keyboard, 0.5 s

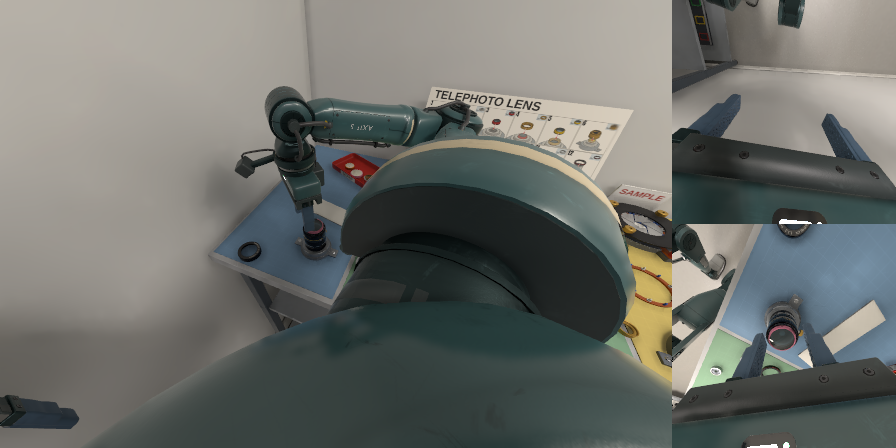R -68 338 338, 0 100 0, -42 0 91, 50. L -350 345 -39, -1 100 -1, -53 -1 -85, 110. Base. Head -58 47. Camera 1303, 0 73 68, 100 0 0

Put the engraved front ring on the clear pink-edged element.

R> a99 f43 s9 q40 z12
